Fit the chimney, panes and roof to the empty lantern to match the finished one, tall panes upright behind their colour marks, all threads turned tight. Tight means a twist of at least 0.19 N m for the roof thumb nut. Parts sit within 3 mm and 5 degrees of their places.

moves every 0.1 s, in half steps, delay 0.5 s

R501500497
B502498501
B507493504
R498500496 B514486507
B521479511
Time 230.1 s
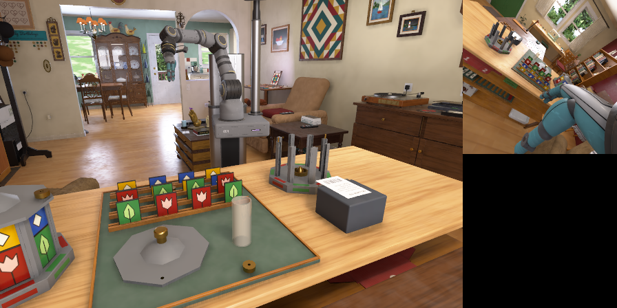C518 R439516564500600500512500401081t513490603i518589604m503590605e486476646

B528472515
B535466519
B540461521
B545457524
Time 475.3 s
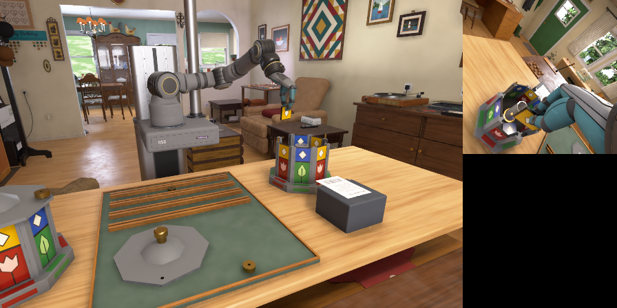C518 R550536477502600497555497416001t513531604i518542606m503545605e493516561

R498480496500492500500
R497474499500488500500
R497474499500486500500
R497478499
R499486498500492500500t504515495
hold
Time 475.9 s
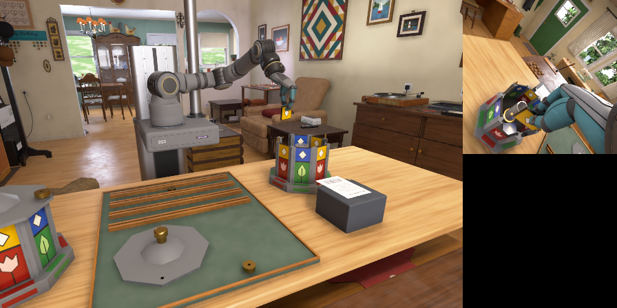C518 R550536477502600497555497417001t513531604i518542606m503545605e493516561

hold
hold
hold
B497503500
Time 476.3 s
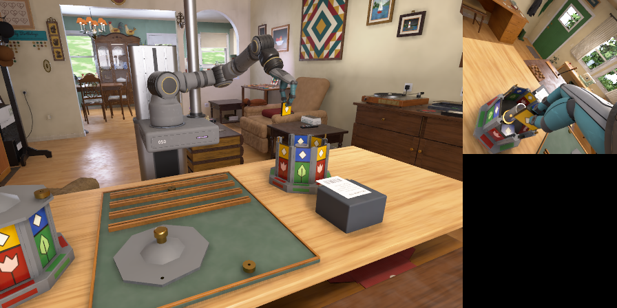C518 R550533477502600497560497420001t513531604i518542606m503545605e493514560

B489513500
B479526500
B470536500
B466540500
B468538500
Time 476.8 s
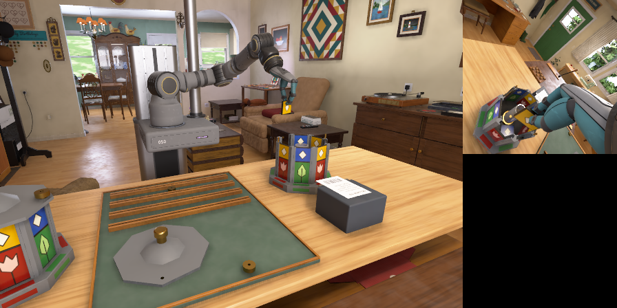C518 R550532477502600497562497421001t513531605i519542606m503545605e493513560

B475530500
B486517500
hold
hold
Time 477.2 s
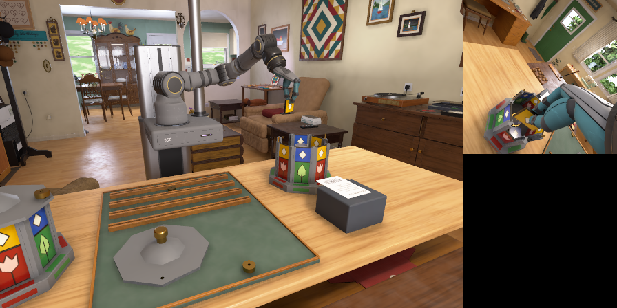C518 R556532487502600498562497421001t513531605i519542606m503545605e498513570

hold
hold
hold
hold
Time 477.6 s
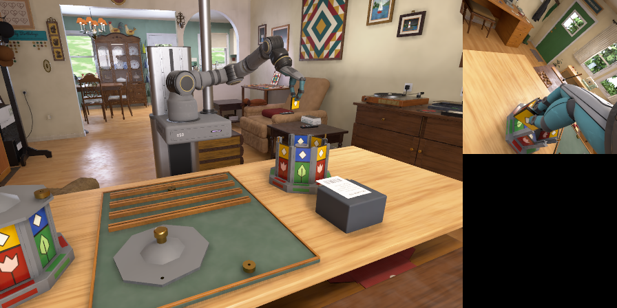C518 R563532503502600497562497421001t513531605i519542606m503545605e506513585

hold
R495502491
R492504484500502500500
R484510470502506499500
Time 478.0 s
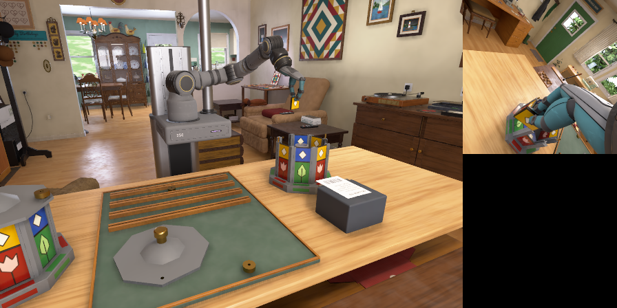C518 R563532502502600497562497421001t513531605i519542606m503545605e506513584

R476514458502508499500
R467522440504512498500
R460528426504514498500
R453532414504518498500
R453534409502518499500
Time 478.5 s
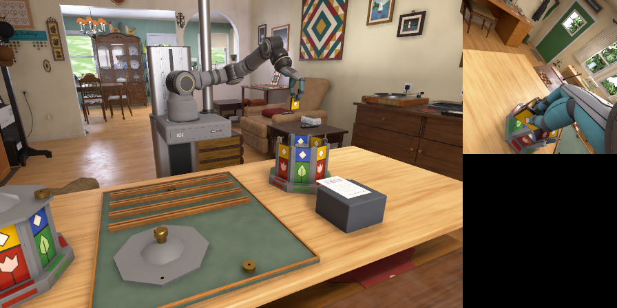C518 R562532501502600497561497421001t513531605i519542606m503545605e506513584

R455534417502516499500
R463534429502514499500e517510458
R473538451e512520471
R482542469e508524485
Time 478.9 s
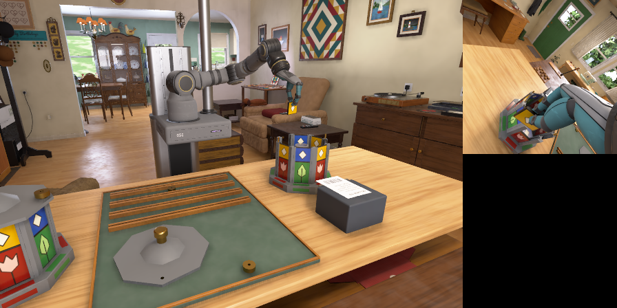C518 R558536492502600499557498418001t513531605i519542606m503545605e508513581

R489540483500504500500e504518494
R494532492e501516502
R497520495e500506500
R499510498e499502503
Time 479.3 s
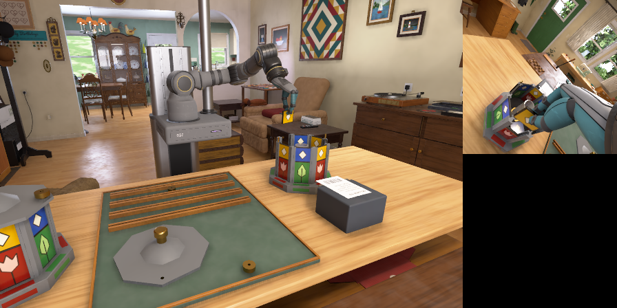C518 R552541480503600500549499413001t513531605i519542606m503545605e511513574

Re500502500
hold
hold
hold
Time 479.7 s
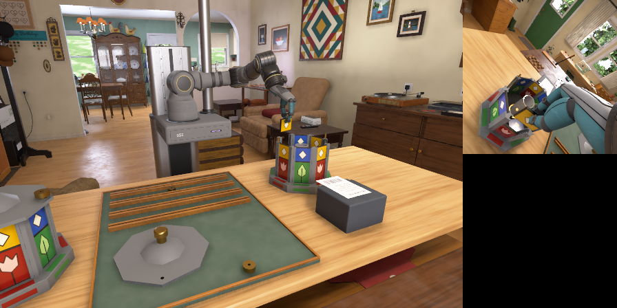C518 R550547477503600500547499412001t513531605i519542606m503545605e512516572

R497502499497502499500m500496498
R498506501495506498500
R500512500493506499500
R500514500
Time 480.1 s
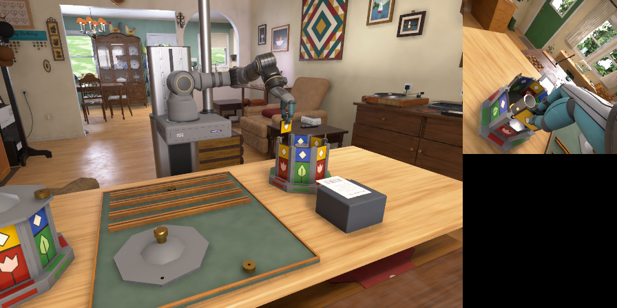C518 R550548477503600500547499412001t513531605i519542606m503545605e512516572

R499514498
R499512498
R499512498
R497512499
hold
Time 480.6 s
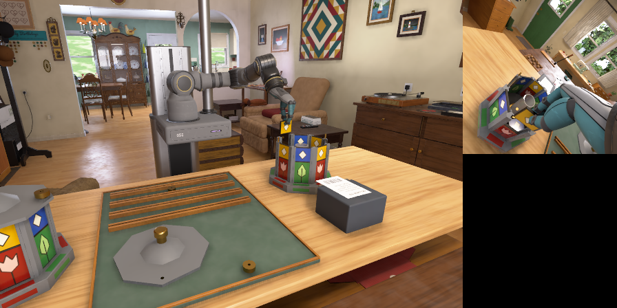C518 R550549477503600498545497411000t513531605i519542606m503545605e512518573

hold
R499502498
hold
R499500498
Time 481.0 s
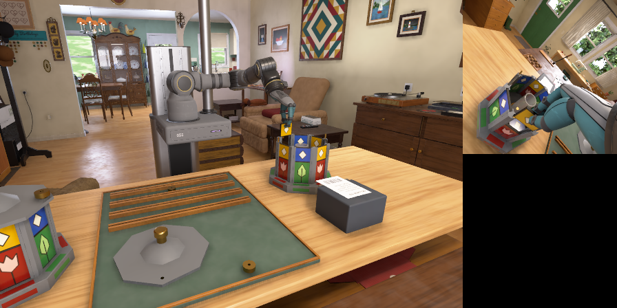C518 R551551477503600496545495411000t513531605i519542606m503545605e511519574

hold
hold
R499504498
R499512498
R499526498
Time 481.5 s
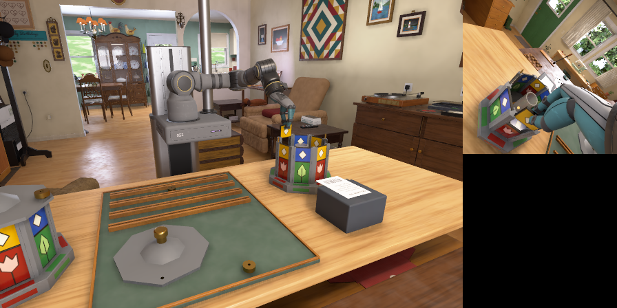C518 R551552477503600496545496411000t513531605i519542606m503545605e511520574

R497536499
R497542499
R497542499t503512496i499494498m501497498e498524501
R499536498t501504499i499498500m500499500
R499528498t500499500i500501500m500501500
R499518498t500499500i500501500m499502500
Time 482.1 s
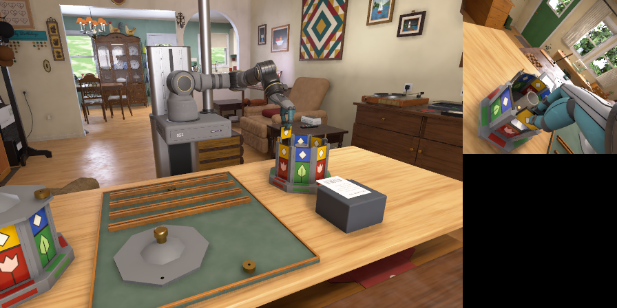C518 R551554477503600496545496411000t513531605i519542606m503545605e511520574

Rt500498500i500502501m500502500
Rt500498500i500504501m500503500
Rt500495499i500509500m500506500
Rt500494499i500514500m500507500
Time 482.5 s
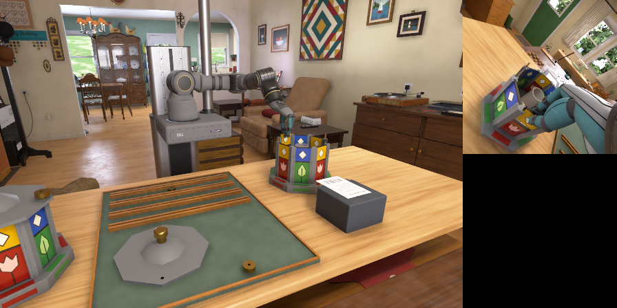C518 R550560477503600496545496411001t513530605i518543606m504545605e511523575

Rt500497500i500511500
Ri500505499
R499498498t500501500
R499490498
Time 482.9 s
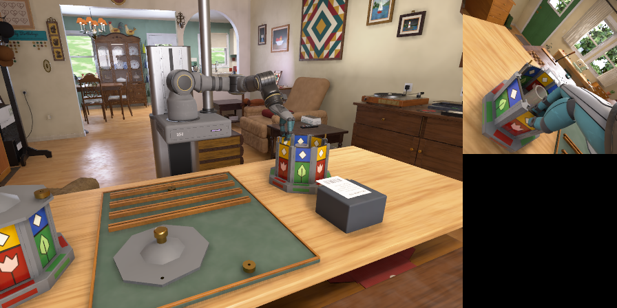C518 R551562477503600496545495411006t513527605i518544606m503547605e511524575

R499480498
R497464499
R497450499
R496446497500496500500
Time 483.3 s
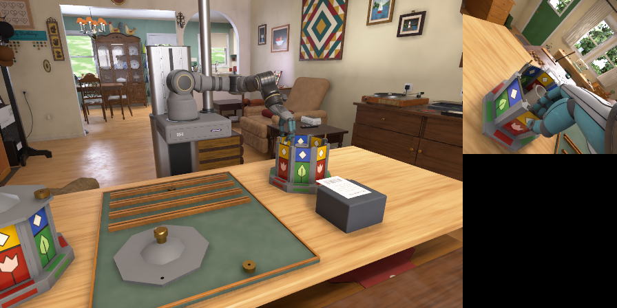C518 R551562477503600496545495411019t513523605i518556606m503554605e511525575

R495450494500490500500
R493458490500482500500
R491466487501476502500e506476481
R487474484501466502500e508476471
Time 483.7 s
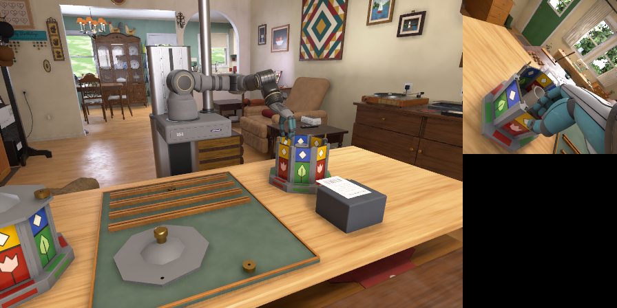C518 R551560477503600496545496411018t513524604i518555605m503554605e511523575

R485480480501460502500
R484486477501454502500
R481490476501450502500
R480496474501448502500
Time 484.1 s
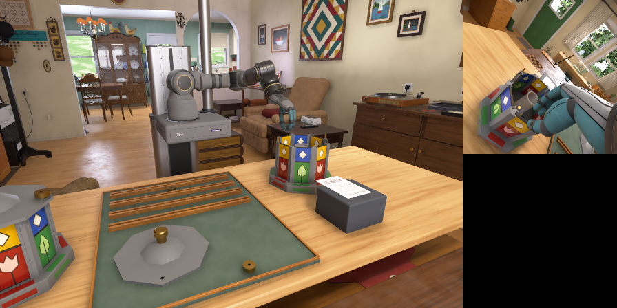C518 R550553477503600497548496413018t513524604i518555605m503554605e511519574

R480498474501446502500e507474440
R480500474501446502500e506478434
R481500476501446502500e505482430
R481500476501448502500e502484434
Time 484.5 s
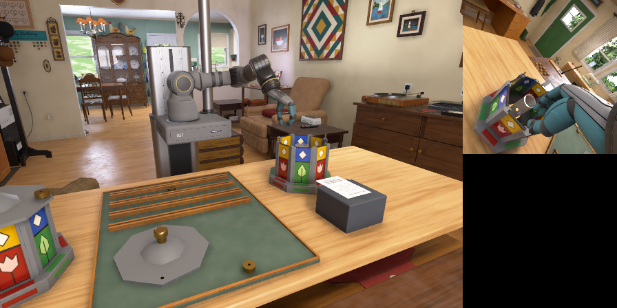C518 R548549474502600497564496423018t513524604i518555605m503554605e513515569

R482502478501452502500e500488435
R484502481503458501500e498492440
R486504482503464501500
R488508486503472501500
